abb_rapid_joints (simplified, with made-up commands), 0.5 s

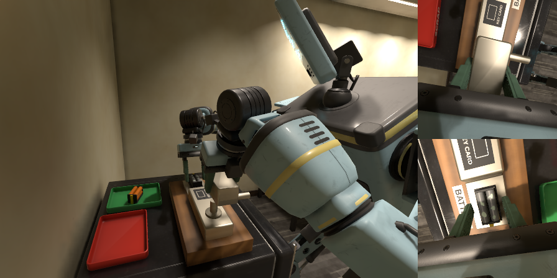R joints 108 44 -66 104 -86 89 -35, 519 -162 86, -1 34 -94, 100 4 0, 52. L joints 111 27 -55 101 -89 99 -17, 511 67 180, 2 -38 -92, -100 -3 0, 49. Torso joints 310. Base. Camera 659 459 413, -27 -92 -28, -96 27 4
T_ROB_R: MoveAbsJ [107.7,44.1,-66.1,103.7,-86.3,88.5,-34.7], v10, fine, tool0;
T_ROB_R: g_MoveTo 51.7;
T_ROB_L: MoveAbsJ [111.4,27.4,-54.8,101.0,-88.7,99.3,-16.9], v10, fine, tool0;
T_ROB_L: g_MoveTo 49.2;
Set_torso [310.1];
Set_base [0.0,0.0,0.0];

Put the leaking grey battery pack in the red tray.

T_ROB_R: MoveAbsJ [107.5,44.2,-66.1,103.9,-86.5,88.3,-34.4], v10, fine, tool0;
T_ROB_R: g_MoveTo 11.7;
T_ROB_L: g_MoveTo 39.7;
